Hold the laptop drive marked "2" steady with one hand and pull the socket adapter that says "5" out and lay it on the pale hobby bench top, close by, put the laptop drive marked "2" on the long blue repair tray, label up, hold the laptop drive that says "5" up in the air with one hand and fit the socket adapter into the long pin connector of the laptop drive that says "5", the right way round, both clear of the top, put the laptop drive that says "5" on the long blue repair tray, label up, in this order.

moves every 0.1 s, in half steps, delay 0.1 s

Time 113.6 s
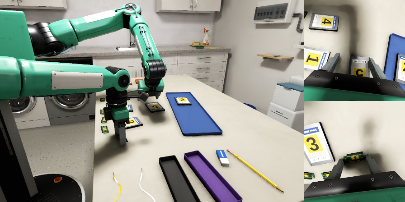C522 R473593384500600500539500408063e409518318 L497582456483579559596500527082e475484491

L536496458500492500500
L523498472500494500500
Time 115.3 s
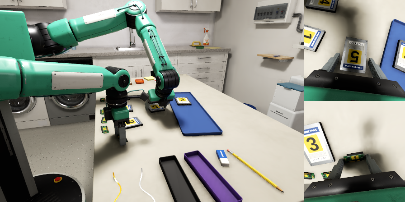C522 R473593384500600500539500408063e409518318 L504592448480579558595500532082e481486478

R498500501500500500460 L498498501500500500460
R499500498499500498460 L498498501499500498460
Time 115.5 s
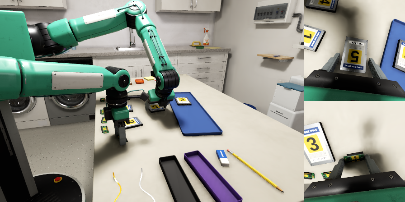C522 R473593384500600500540501408054e409518318 L505592448480579558595500532072e481486478

R498500499499500498490 L498498499499500498490
R498500499500500500490 L498492499500500500490
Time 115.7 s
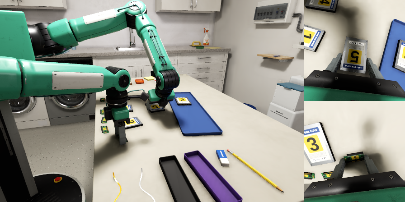C522 R473593384500600500540500408054e409518318 L505592448480579558595500532069e481486478

R498492499500500500490 L498470499500498500490
R498480499 L494446495500494500500
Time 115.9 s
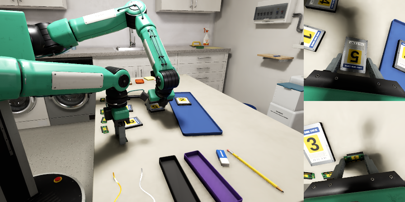C522 R473593384500600500540500408054e409518318 L505591448480579558595500533069e480485479

R496468499 L484440475500476500500
R496464499 L478448452500458500500
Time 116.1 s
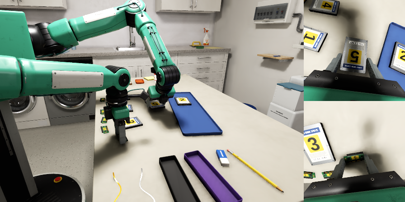C522 R473591384500600500540500408054e409516317 L504584447477579557593500537069e479482480

R493464498 L476464438500446500500
R489464497 L475480434501440502500
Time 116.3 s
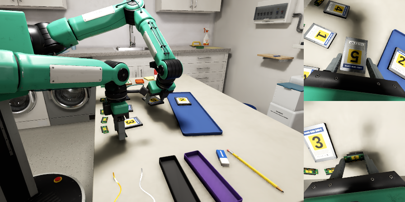C522 R472587384500600500540500408054e409514317 L502579441467579552585500553069e480482477

R483464499500498500500 L472486433501440502500
R479468498500496500500 L470486434500440500500
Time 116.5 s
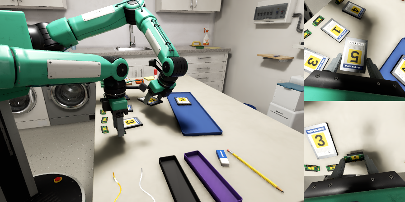C522 R471583384500600500540500408054e408512315 L499578434456578543570500571069e480482475

R474472497 L470486434498440501500
R472472496500498500500 L472486433498438501500
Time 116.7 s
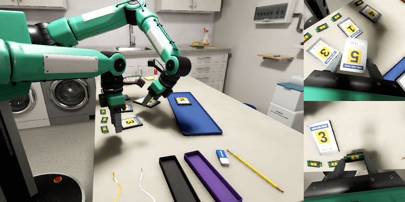C522 R469580384500600500541500409054e407510313 L496576426447579532552500585069e481482474

R470476496500496500500 L473488435500438500500
R468476497500496500500 L472486433498438501500
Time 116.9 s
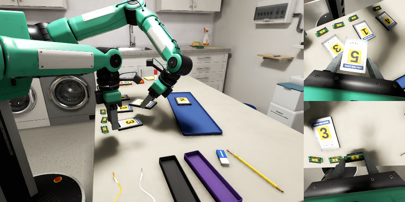C522 R466577383501600500542500409054e407508311 L493575419441578519531500595069e480482475

R468476497500496500500 L472486433498440501500
R470478498 L472486433498440501500
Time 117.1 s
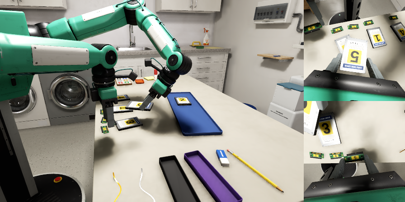C522 R463575383501600500543500410054e405506309 L490574412438578505508500600069e480482477

R479482500501496502500 L472486433498440501500
R487488506 L473486435498440501500
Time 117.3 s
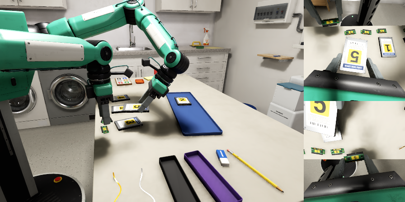C522 R460572383501600500544500410054e405505308 L487573404439578491485500599069e479481479

R498496509498498501500 L477488450500452500500
R506502507 L484492467499468498500
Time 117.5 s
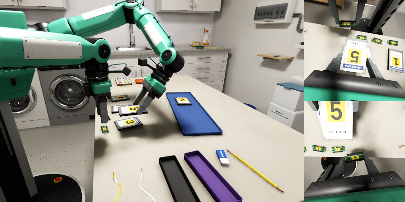C522 R459572384500600500545500411054e405505309 L484571398442578478464500593069e478480481

R505502503 L491496482498484499500
L496498493498494501500
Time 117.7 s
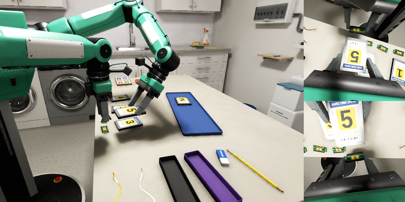C522 R460572384500600499546500411054e406505310 L483571395445579472455500589069e477480482

L498498499
hold
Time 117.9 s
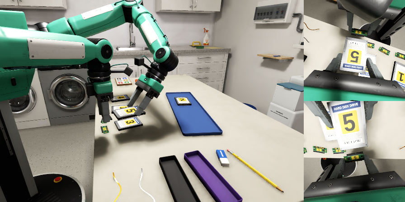C522 R461572384500600500546500411054e406505310 L483571394445578471454500589069e477480483

hold
hold
R501496504
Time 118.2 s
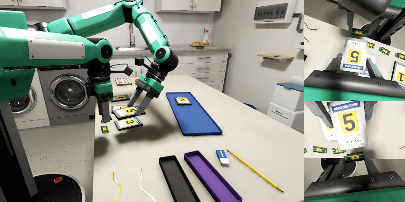C522 R460572384500600500546500411054e406505310 L483571394445578471454500589069e477480483

R504494507498500501500
R507494508
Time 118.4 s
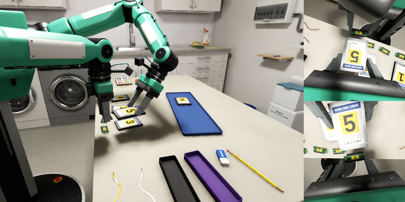C522 R461572385499600499546499411054e406505311 L483571394445578471454500589069e477480483

R509496508498500501500
R507498504
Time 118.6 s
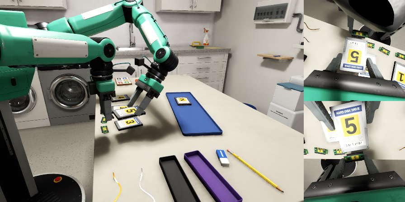C522 R463572386499600498546499411054e407505313 L483571394445578471454500589069e477480483

R505498503
R503498503
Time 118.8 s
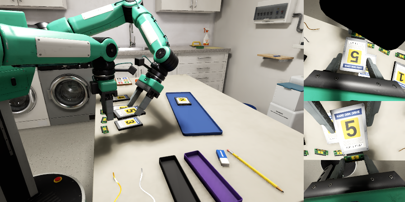C522 R463572386499600498546499411054e407505314 L483571394445578471454501589069e477480483

R503498503501500498500
R502498501
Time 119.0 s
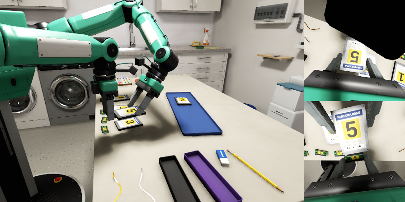C522 R464572387499600498546499411054e408505314 L483571395445579471454501589069e477480483

hold
hold
hold
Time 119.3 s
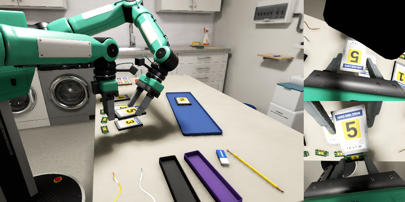C522 R464572387499600499546499411054e408505314 L483571394445579471454501589069e477480483

R506498505501498496500
R512498507503494495500
R514498506503490495500
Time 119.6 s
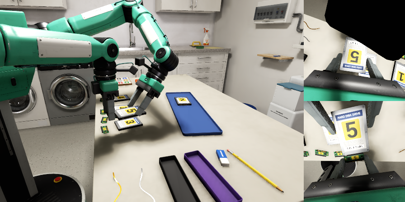C522 R465572387500600498547499412054e408506315 L484571395446579471454501589069e477479483

R512498507503488495500
R510498505503498495500
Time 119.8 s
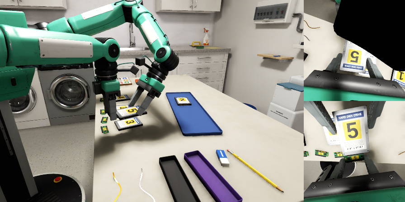C522 R466572387500600499550499413054e408506315 L484571395446579472454501589069e477479483

R509496508503510495500
R507496508503518495500
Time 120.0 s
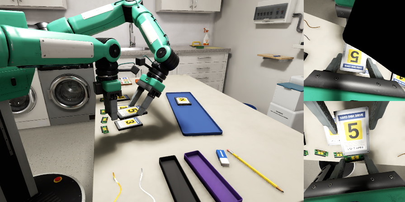C522 R466572388500600499549499413054e408506316 L485571395447580472454501589069e477479483

R507496510503522495500
hold
